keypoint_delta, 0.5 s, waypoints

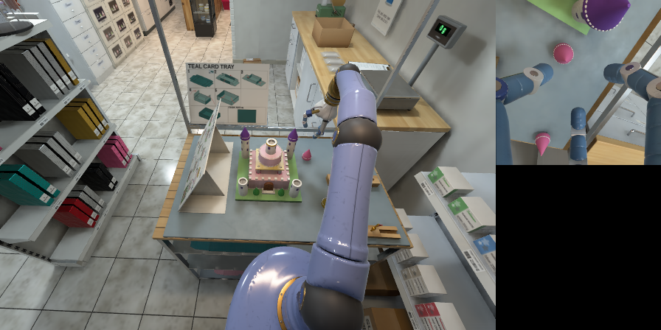R 285 557 667, -15 98 11, 5 -11 99, 58, tips 0 -37 147, 32 19 146, -32 18 146. Base. Camera 757, 0 77 64, 100 0 0

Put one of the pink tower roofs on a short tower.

R517672495481498504485493512t500500500i500500500m500500500 B500500500
